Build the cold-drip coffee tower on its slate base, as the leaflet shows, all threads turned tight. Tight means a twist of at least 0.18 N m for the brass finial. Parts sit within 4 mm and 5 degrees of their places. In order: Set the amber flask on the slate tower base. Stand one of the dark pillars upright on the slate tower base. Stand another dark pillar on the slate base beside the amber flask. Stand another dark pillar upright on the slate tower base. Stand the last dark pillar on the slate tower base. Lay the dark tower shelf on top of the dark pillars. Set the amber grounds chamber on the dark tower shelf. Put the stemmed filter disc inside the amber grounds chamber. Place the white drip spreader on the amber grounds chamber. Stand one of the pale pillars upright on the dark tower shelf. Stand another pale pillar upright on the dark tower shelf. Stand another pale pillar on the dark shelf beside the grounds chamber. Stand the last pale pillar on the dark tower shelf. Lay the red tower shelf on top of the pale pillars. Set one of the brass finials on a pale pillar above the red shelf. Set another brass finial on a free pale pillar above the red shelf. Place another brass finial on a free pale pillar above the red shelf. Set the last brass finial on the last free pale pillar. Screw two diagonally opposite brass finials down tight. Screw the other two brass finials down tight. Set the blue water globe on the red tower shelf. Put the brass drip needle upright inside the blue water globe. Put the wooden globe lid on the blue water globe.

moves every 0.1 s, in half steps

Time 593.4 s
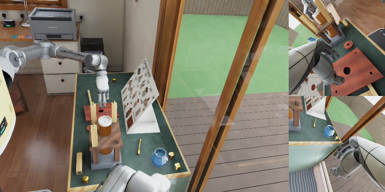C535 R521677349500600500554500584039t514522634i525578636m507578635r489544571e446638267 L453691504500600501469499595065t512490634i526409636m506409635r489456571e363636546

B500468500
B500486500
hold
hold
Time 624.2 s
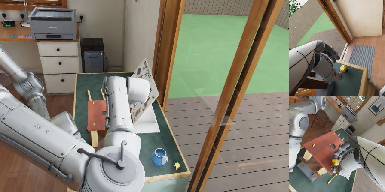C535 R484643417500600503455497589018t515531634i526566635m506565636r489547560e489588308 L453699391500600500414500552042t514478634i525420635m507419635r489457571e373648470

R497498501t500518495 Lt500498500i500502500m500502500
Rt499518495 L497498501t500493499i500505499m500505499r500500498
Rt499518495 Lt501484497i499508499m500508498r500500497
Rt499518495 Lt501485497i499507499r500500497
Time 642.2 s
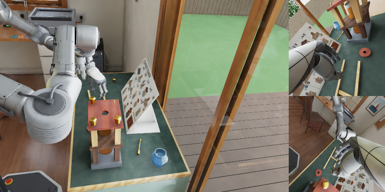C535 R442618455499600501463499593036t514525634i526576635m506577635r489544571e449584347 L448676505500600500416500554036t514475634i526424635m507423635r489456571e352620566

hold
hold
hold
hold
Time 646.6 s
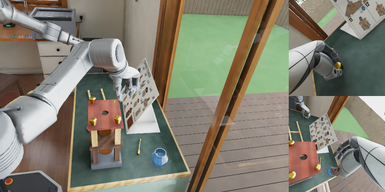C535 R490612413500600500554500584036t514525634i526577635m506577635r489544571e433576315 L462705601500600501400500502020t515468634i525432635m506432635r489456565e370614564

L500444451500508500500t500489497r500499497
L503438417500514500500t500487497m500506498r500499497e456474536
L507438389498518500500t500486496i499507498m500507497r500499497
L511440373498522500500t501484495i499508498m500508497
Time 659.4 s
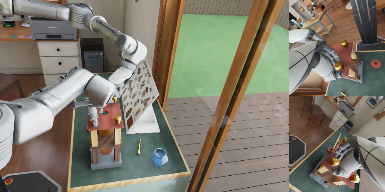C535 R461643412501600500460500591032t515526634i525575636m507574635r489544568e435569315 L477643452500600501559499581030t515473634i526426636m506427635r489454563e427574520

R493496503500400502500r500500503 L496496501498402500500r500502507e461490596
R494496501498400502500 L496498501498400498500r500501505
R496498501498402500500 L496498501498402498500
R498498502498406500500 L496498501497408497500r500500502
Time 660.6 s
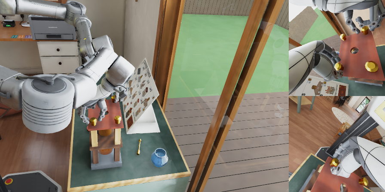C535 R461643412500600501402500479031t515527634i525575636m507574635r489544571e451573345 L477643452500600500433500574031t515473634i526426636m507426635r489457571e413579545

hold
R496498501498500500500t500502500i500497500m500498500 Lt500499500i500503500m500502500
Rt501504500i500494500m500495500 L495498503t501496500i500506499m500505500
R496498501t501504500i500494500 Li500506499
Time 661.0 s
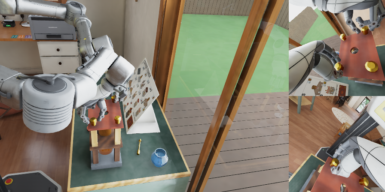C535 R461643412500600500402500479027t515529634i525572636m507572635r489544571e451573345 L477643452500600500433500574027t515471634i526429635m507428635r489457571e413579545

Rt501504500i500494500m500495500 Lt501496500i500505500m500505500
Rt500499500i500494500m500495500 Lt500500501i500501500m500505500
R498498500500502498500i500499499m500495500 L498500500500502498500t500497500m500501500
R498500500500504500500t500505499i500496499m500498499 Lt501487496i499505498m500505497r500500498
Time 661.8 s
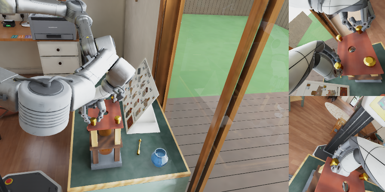C535 R461643412500600499400500496019t515532634i526567636m506566635r489544568e449573342 L477643452500600501447500585019t516467634i525432635m506432634r489457568e415574544

R498502498500578500500t502523492i498486495m500490495r500500497 L500504502500578500500t501479494i499511497m500510497r500500497
R498502498502588500500t502525491r500500497e469498434 L500504500500586500500t502477492i498511496m499512496r500499497
R498502498502592500500t502525491r500501497 L498502498502592502500t502477492r500499497
R498502500502594500500t502524492m499490496r500501497 L497502497500596502500t502477492r500499497
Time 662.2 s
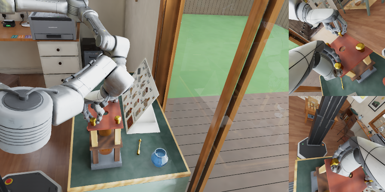C535 R461643412500600499415500553018t516532634i526567636m507566635r489544564e443573328 L477643452501600501504499600019t516467634i526433635m506432635r489456564e420571536

R498502500502596498500t502524492i497486495r500501497 L494502499500596502500t502476492r500499497
R498502498500596498500t502524492e453480431 L496502499502596502500t502477492
R497504497500596498500t502524492r500501498 L496502499502596502500t501477492r500499499
R496504499502594498500t502524492 L496502499502596500500t501477492r500499499e534500378
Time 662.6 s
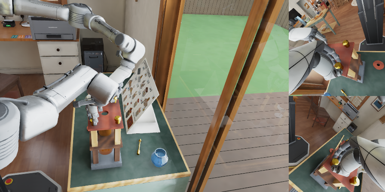C535 R461643412500600498468502595018t515532634i526567636m506566635r489545561e434569314 L477643452501600499566500575019t516467634i526433635m506432635r489455561e427575518

R496502499502594498500t502524492r500501499 L496502501502594500500t501477492
R494502501502582498500t502524491 L496502501502582500500t501477492
R493502503504564499500t502524491 L496502501504566501500t501477492
R495500503502544498500t502524492 L497502503504544501500t501477492
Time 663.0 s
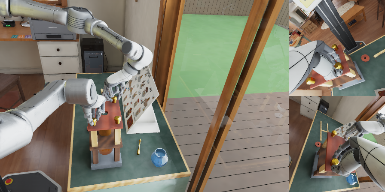C535 R461643411500600500525500597018t516532634i526567636m506566635r489546560e426573307 L477643452500600499596500526018t516467634i526433635m506432635r489454560e431574500

R495500503500526498500t502524492 L495502503502526500500t501477492
R497502503500512498500t502524492 L495502505502512500500t501477492
R497502503500504500500t502524492 Lt501477492
Rt501524492 Lt501477492
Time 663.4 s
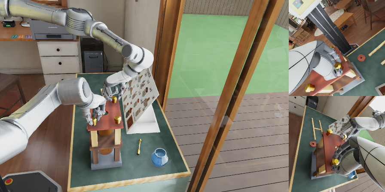C535 R461643412500600500537500593018t516532634i526567636m506566635r489546560e424577306 L477643452500600500599500514018t516467634i526433635m506432635r489454560e431574496

Rt501524492 Lt501477492
R498498502t501524492 Lt501477492
Rt501524492 Lt501477492
Rt501524492 Lt500477492
Rt501525492 Lt500477492
Rt501523492m500491496 Lt500478493m500511496
R496500501t500511497i499493498m500496498 Lt500489497i499505499m500505498
R496502501t500500499i500501500m499500500 L495504503t500500499i500499500m500501500
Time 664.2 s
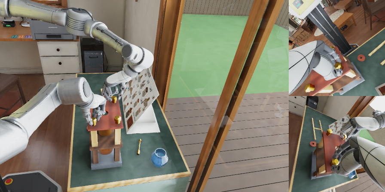C535 R461643412500600500537500593018t515531634i526567636m507566635r489546560e424577306 L477643452500600500599500514019t516468634i526433635m506432635r489454560e431574496

R496502501498498500500t500499500m500501500 L495502503500498498500t500501500m500499500
R496500501498496500500i500501500 L495498503500496498500i500499500
R498496502500486500500t500499500m500501500 L497496503500486500500t500499500i500499500m500499500
R498496502500470500500i500501500m500502500 L497496503500470500500t500501500i500498500m500498500
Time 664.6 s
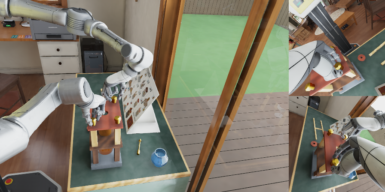C535 R461643412500600500533500594022t515529634i526569636m506568635r489546560e425576306 L477643452500600500598500518023t515470634i526431635m506431635r489454560e431574497

R498496502500448500500t499496500i500505500m500506500r500500501 L495498503500446500500t500503500i500496500m500496500
R498498502500426500500i499507499m500506500r500498505 L495498505500424500500e488506573
R499496504500410500500t500498500r500497507 L497498505500410500500r500501503
R497494505500404500500t500501500i500502499r500498507 L497498505498404500500m500499500r500501506
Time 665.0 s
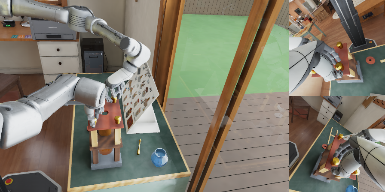C535 R461643411501600500485501599032t515526634i525575635m506574635r489544565e432566312 L477643452500600501578499563029t515472634i526427635m506427635r489454561e429575512

R495494505500402502500i500499500m501500500r500499506 L497498503498402500500i500499500r500503507e465504605
R495496503500400502500r500500504 L496496501498400500500r500502507
R495496503498400502500 L496496501498400500500r500501505
R496496501498400502500 L496498501498400498500e465478578
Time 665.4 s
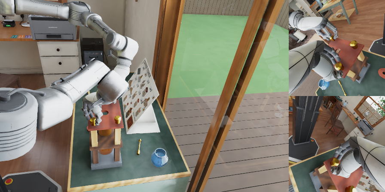C535 R461643412501600501424500565030t515527634i525574635m507574635r489543571e441569324 L477643452500600502518498598030t515473634i526426635m506426635r489457570e422574533

R498498502498404502500 L495498503498404498500
R498498502498408500500 L494498501497410497500r500500501e471498549
R498500502496416499500 L492498498497418497500e463564537
R498498502496426499500 L494498499497428497500e467590520
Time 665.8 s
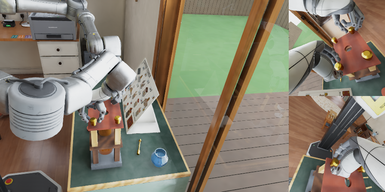C535 R461643412500600501400500505030t515527634i525574635m507574635r489543571e449571339 L477643452499600501455499589030t515473634i526426635m506426635r489457571e415575544

R498498502498444500500 L498498502498442498500
R498498502498468500500 L498500500498468498500
hold
hold
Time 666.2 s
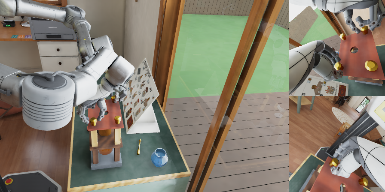C535 R461643412500600500402500479030t515527634i525574635m507574635r489543571e451571345 L477643452500600500433500574030t515473634i526426635m506426635r489457571e412584545

hold
hold
Rt500499500 L498496502m500501500
Rt500503500i500497500m500496500 Lt501497500i500503500m500504500
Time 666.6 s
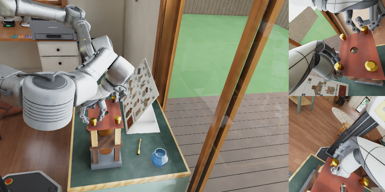C535 R461643412500600500402500479030t515527634i525574635m507574635r489543571e451571345 L477643452500600500433500574030t515473634i526426635m506427635r489457571e412584545

R498498500i500496500 Lt501496500i500504500m500505500
Rt501503500i500496500m500496500 Lm500505500
Rt500503500i500496500m500496500 Lt501497500i500504500m500505500
R498500502500502500500t500503500i500496500m500496500 Lt500502500i500504500m500502500
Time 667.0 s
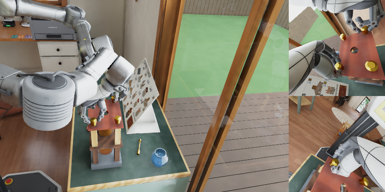C535 R461643412500600500402500479022t515530634i525569635m507569635r489543571e451571345 L477643452500600500433500574022t515470634i526431635m506432636r489457571e412584545

Rt500498500i500496500m500495500 L496500499500502500500i500504500m500500499
R498500500500508500500t500504499i500499499m499498499 L496502499500508500500i499504500
R498502500500524500500t501515496i499495498m499495497r500500497 L498502500500524500500t501494499i499501500m500503499
R498504500500544500500t503525492i499492497m499492496 L498504502502544500500t501484497i499505498m500508498r500500497
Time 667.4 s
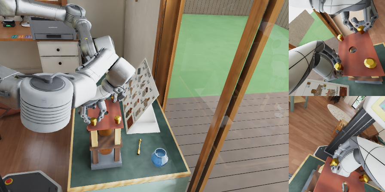C535 R461643412500600500400500491019t516532634i525568635m506567635r489543569e451572344 L477643452500600500443500582021t515471634i526433636m506433635r489457571e412583545

R498504500500568498500t502525492i498489497m500490496r500500497e482502457 L498504502502568500500t502477493i498509496m500511496
R497502497500586498500t502523493m500489496r500500497 L500502502502584500500t502476492i498512496m500513495r500500497e532464464
R497502497500594500500t502523493i498488497r500500497 L500500500500592500500t502477492i498512496r500500497
R498502498502594500500t502523492r500500497e462496429 L497500497500596502500t502477493r500500497
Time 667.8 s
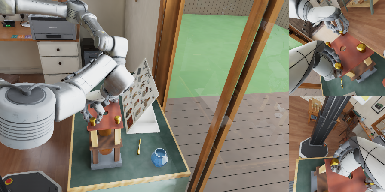C535 R461643412500600499413501549018t516533634i525568635m507566635r489543566e445571332 L477643452501600501499499600019t516468634i526434635m507433635r489457567e418575539

R498502500502594500500t502523492r500501497 L496500499500596502500t501477493r500500497
R498502500502594500500t502523492i498488496r500501497e456484429 L496500499500596502500t501477492r500499497
R497502497502596498500t502523492r500501497 L496500499500596502500t501477492i498511496r500499497
R497504497500596498500t502523492r500501498 L496500499502594502500t501477492r500499497
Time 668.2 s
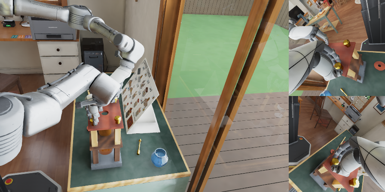C535 R461643412500600499463501593018t516533634i526568635m507566635r489545562e436567317 L477643452501600499562500578019t515468634i526434635m507433635r489456563e425577523

R496504499502594498500t502523492 L496500499502592500500t501477492
R496502501502590498500t502523492m499490496r500502499 L496500499502590500500t501477492m499513494r500499498e527488383
R493502503502576500500t501523492 L496500501502578500500t501477492
R493502503502560498500t501523492 L496500501504564501500t501477492r500498499
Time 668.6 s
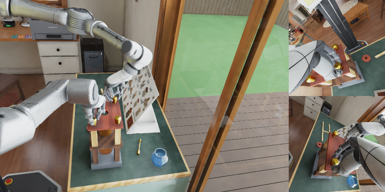C535 R461643412499600499521501598018t516533634i526568635m506566635r489547560e428569308 L477643452500600499595500531018t516468634i526434635m507433635r489455561e430576503

R495502503502542498500t501523492 L495500503504542501500t501477492
R495500503502526498500t501523492 L495500503502526498500t501477492
Rt501523492 Lt501477492
Rt501523492 L495498503502504500500t501477492
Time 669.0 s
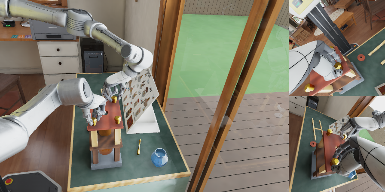C535 R461643412500600500536500593018t516533634i526568635m506566635r489547560e425575306 L477643452500600500599500515018t516468634i526434635m507433635r489453560e431575497

Rt501523492 Lt501477492
Rt501523492 Lt500480494i498510497m500512495
Rt501519494i498491497m500492497 Lt500488497i499506498m500508497
R495502503498500500500t500507498i499496499m500497499 Lt500495499i500502499m500503499e501494488
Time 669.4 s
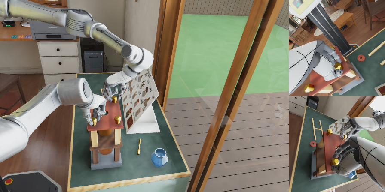C535 R461643412500600500536500593018t516532634i525568635m506566635r489547560e425575306 L477643452500600500599500515019t515469634i526434635m507433635r489453560e431575496

Rt500499500i501500500m500501500 L498498502t500500499i500500499m499500500
R495500503498498500500i500501500 L498498502498498500500t500500499i500499500m500499500e503488488
R496498501500494500500i500501500m500501500 L496496501500494500500e501486494
R498496500500482500500t500500499i500501500m500501500 L495494503500480500500t500500501i500499500m500499500e500490510
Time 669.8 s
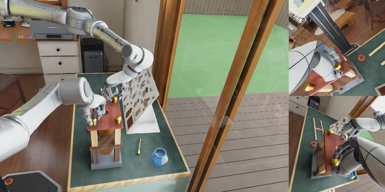C535 R461643412500600500533500594022t515530634i526570635m506568635r489547560e425574306 L477643452500600500598500518023t515471633i526432635m507431635r489453560e432573496

R498496502500464500500t500498500i500503500m500503500 L495494503500464500500t500502500i500498500m500498499
R498496502500440500500t499496500i500504500m500504500 L495496503500442500500t499503500i499496500m500496499
R500498502498422500500t500497500m500503500 L497498503498422500500m500497500
R500496502498410500500t500499500i500501500 L497498505498408498500t500501500i500497500m500497500r500501503
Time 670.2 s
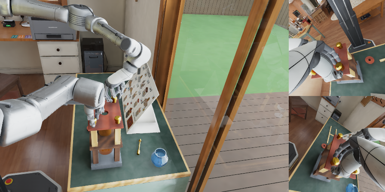C535 R461643411501600499488501599029t515527633i526574635m506572635r489547560e431564311 L477643452500600501580499560029t515473634i525428635m507428635r489453560e430573508

R497496505500398502500m500502500r500498504 L497498505498396498500i500498500r500502506
R495494505500388502500r500499506 L495498503498388500500m500498500r500503507
R493494505500384502500t500500501i500501500r500499506 L496498501496384499500m500499501r500502507e459490608
R495496503498386502500m501501500r500499506 L496498501498388498500
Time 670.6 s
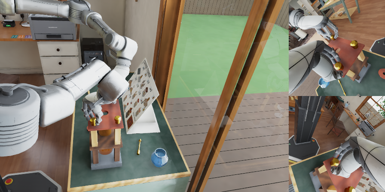C535 R461643412501600501421500562030t515527634i526574635m506574635r489545567e441566324 L477643452500600502513498599031t515473634i526427635m507426635r489456569e423572531

R496496501498396502500 L498496502497398497500i500499500r500500503
R498496502498410502500r500499503 L496496501497410497500t500500501e476482546
R498498500496418499500r500499502 L492498498496418499500e472538537
R498500500496426499500 L493498496497428497500e472568527
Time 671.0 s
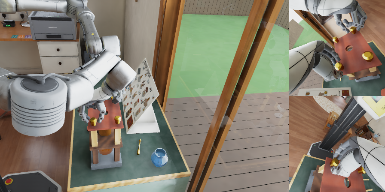C535 R461643412500600501400500502031t515527634i526574635m507574635r489544571e449569339 L477643452499600501452499588031t515473634i526426635m507426636r489456571e417570543

R498500502496438499500 L496500499498438498500e479568512
R498498502498462500500 L498498500498462498500
hold
R498498498498498500500 L497498497500498498500
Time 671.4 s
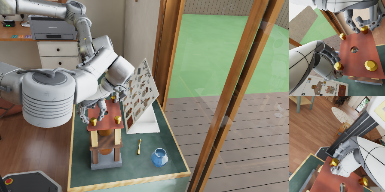C535 R461643412500600500402500479031t515527634i526574635m507574635r489543571e451569345 L477643452500600500433500574031t515473635i526426635m507426636r489456571e413579545

hold
L498498500
hold
hold
Rt501504500i500497500m500497500 Lt501496500i500502501m500504500
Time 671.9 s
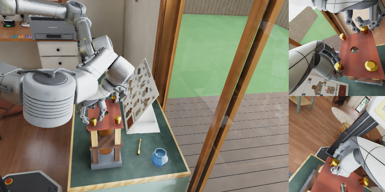C535 R461643412500600500402500480031t515527634i526574635m507574635r489543571e451569345 L477643452500600500433500574031t515473635i526426635m507426636r489456571e413579545

R496498499t501506500i500495500m500495500 L498498502t501494500i500504501m500505500
Ri500495500 Lt501494500i500505500m500506500
Rt500500499i500495500m500495500 Lt501495500i500507500m500506500
Rt500499500i500495500m500495500 Lt500500499i500507500m500501500
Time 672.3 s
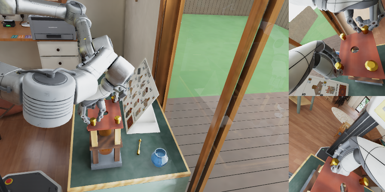C535 R461643412500600500402500480022t515531635i526570636m507569635r489543571e451569345 L477643452500600500433500574022t515469635i526430636m507431636r489456571e413579545

Ri499500500m500498500 L498498500498502500500t501494498i500503499m500503498
R498500500500502500500t501512498i499497499m500498499r500500499 Lt502483495i499505497m500507496r500500498
R498500500500508500500t503523493i499493497m499495497r500500497 L496500501500508500500t502478494i498507497m500509497r500500497
R498502500500524500500t503528490i499488496m499490495 L496502501502524500500t502480494m500508497r500500497
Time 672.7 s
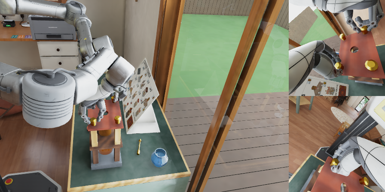C535 R461643412500600500402500482020t515532634i526568635m507568635r489543570e451570345 L477643452500600500435500576019t516467634i526431635m507432635r489456569e413578545

R498504500500544500500t502526491i498487496m499489495r500500497e491500476 L496502499502544500500t502481495r500500497
R498502498500564498500t502524491i497486495m500488495r500500497 L498504500500564500500t502481494i499510497m500510496r500500497
R497502497500578498500t502524492r500500497 L500504500500578500500t502477492i498512496m499511495r500500497
R497502497502588500500t502524492m500489496r500500497 L500502500500586500500t502475491i498513496m499512495r500499497
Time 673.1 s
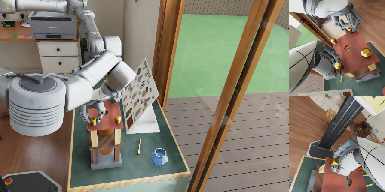C535 R461643412501600499403501523018t516533634i526568635m507567634r489543566e448569336 L477643453501600500472500596019t516467634i526432635m507432635r489456565e418569542

R498502498502594500500t502525491i498487496r500501497e464490429 L496502499502592500500t502475491r500499497
R498502500502594500500t502525491r500501497 L494502499500596502500t502475491r500499497
R498502500502594500500t502525491r500501497 L496502499500596502500t502475491
R496502499500596500500t502525491r500501498 L496502499500596502500t502475491r500499498
